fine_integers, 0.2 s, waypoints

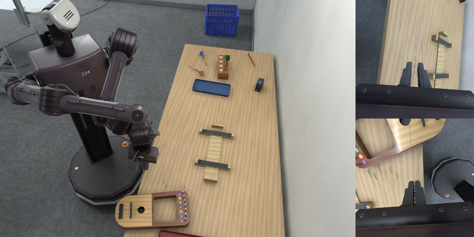R 558 72 929, 1 0 -100, -70 -71 0, 2. L 428 196 921, 8 70 -71, 54 58 62, 12. Camera 1104 -138 1879, -55 37 -75, 56 83 1
55850,7243,92943,29029,-11952,111,160,42761,19596,92075,-8218,-26582,-11141,1158

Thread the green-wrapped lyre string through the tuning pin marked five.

55849,7248,92945,29022,-11949,115,505,42733,19981,91698,-8241,-26573,-11145,1158
